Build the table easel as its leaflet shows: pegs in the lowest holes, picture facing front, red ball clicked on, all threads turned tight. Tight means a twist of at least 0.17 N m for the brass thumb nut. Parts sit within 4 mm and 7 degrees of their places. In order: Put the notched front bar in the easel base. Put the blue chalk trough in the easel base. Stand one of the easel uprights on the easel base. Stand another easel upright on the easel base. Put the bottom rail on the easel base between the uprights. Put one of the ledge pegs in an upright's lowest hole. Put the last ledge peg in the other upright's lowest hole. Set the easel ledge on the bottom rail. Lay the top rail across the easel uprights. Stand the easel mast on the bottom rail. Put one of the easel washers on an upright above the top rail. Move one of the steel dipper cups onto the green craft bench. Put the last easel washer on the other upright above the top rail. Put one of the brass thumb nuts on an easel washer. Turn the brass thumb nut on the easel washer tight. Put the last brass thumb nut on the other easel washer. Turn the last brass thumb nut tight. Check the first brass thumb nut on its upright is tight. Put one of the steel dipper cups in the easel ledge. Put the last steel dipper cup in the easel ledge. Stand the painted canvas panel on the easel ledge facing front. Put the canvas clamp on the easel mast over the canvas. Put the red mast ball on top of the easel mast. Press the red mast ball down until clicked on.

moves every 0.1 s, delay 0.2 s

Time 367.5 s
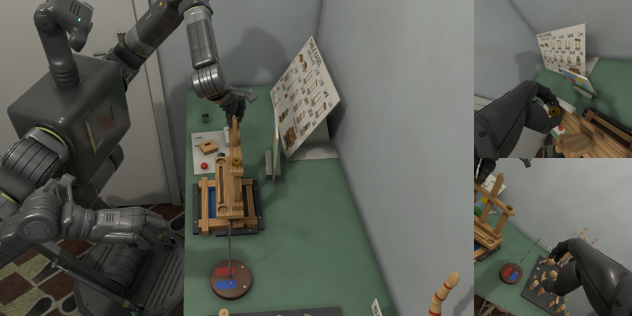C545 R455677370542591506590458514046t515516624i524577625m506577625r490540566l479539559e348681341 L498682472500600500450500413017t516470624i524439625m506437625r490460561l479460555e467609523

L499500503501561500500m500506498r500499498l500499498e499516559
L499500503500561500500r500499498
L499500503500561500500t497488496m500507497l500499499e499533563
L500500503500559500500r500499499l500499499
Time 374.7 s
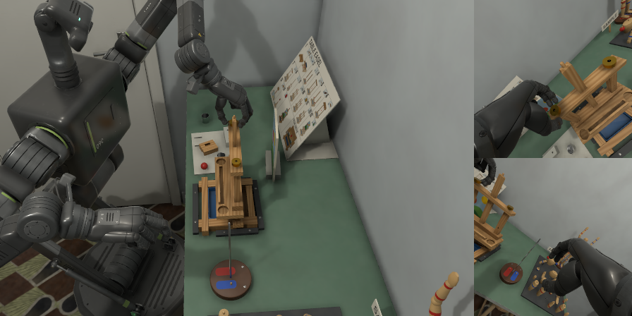C545 R455677370542591506590458514046t515516624i524577625m506577625r490540566l479539559e348681341 L498682473500600500400500501031t515476624i524430625m507430625r490460566l479461560e462611551

L501500501500439501500e501492441
L502500501500439501500e507503450
L502500501500440500500t500498500i500502500m500502500e513513460
L501501501500448500500t501497500i500501500m500501500
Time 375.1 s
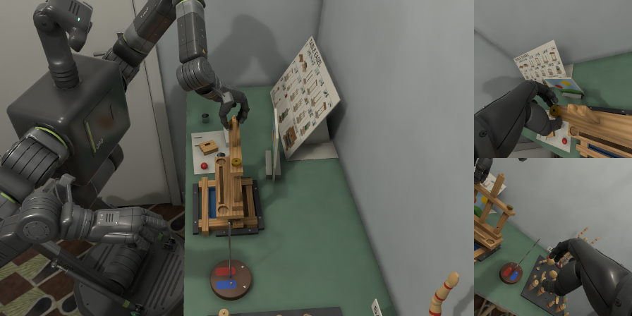C545 R455677370542591506590458514046t515516624i524577625m506577625r490540566l479539559e348680341 L498682472500600500431500428031t515476624i524430625m507430625r490460566l479461560e464606528

L501500502500458500500t500499500
L500499501500475500500t500497500i500501500m500501500
L500499501t501492498i499504499m500504499r500500498l500499498
Lt500499500i499500500m500501500r500500499l500499500
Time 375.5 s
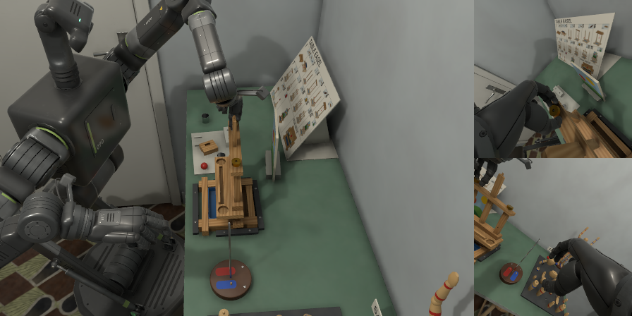C545 R455677370542591506590458514046t515516624i524577625m506577625r490540566l479539559e348680341 L498682472500600500490500400028t515474624i524431625m507431625r490460566l479461560e468610516

Lt500500501i500501500m500501500r500500501
Lt499503501i500503501m500499501r500500501l500500501
Lt500502500
Li500505500
Lt500496499i500501499m500502499
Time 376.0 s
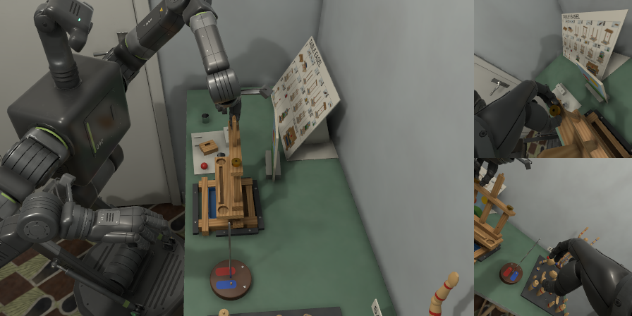C545 R455677370542591506590458514046t515516624i524577625m506577625r490540566l479539559e348680341 L498682472500600501494501400023t515472625i523434625m507433625r490460566l478460560e469611515

Lt501490498i500503498m500505498r500500498l501500498
Lt501486497i499505499m499507498r500500497
Lt501487497i499505499r500500497l501500497
L500499502500501500500i499505499m500507498r500500497
